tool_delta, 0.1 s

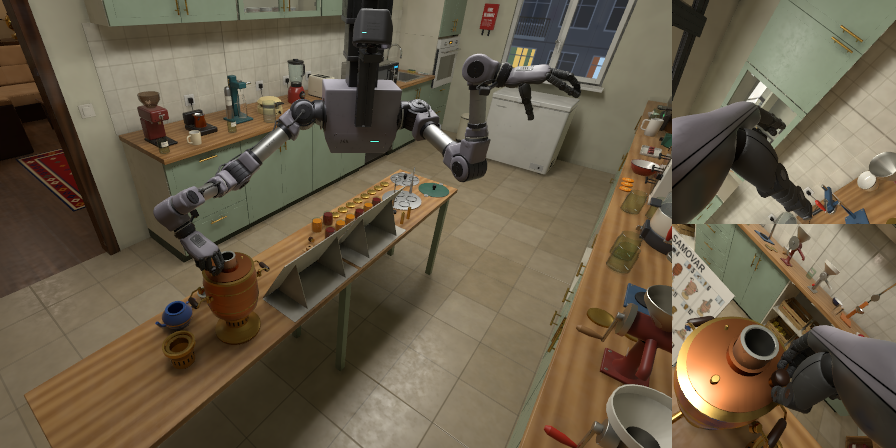R -378 786 898, 0 100 -1, 92 0 -40, 23, tips 15 31 124, 23 72 125, 5 67 125, -11 40 65, -27 37 58. L 587 249 981, 69 69 -21, -56 70 45, 96, tips 15 12 123, 26 -105 124, 5 -106 125, -16 -106 122, -40 -102 103. Base. Camera 1117, 2 55 83, 100 -4 0

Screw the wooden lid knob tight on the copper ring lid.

R501501499500501484491t501509498i500495499m500497498r500501498l500501498 L500500500500500500500 B500500500
